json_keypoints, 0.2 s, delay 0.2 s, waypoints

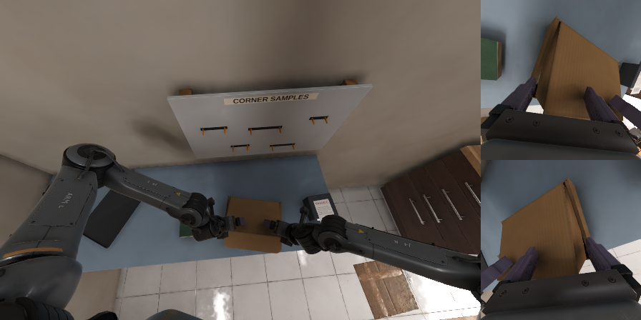R 333 -109 148, 15 34 -93, -4 -94 -35, 94. L 300 78 149, 26 -27 -93, 35 -87 35, 94. Base. Head 15 63. Camera 221 17 916, 44 12 -89, 26 -96 0
{"right": {"points": [314.4, -149.8, 260.0, 335.0, -56.2, 168.2, 330.2, -162.6, 128.8]}, "left": {"points": [268.7, 110.4, 260.2, 319.5, 28.3, 169.0, 279.8, 127.0, 129.0]}, "base": [0.0, 0.0, 0.000], "head": [0.266, 1.101]}

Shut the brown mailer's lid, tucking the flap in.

{"right": {"points": [315.3, -148.6, 261.8, 334.9, -57.1, 167.6, 331.6, -164.6, 131.0]}, "left": {"points": [271.7, 107.2, 262.4, 319.1, 28.6, 166.4, 281.6, 130.1, 132.0]}, "base": [-0.1, 0.1, 0.000], "head": [0.268, 1.101]}
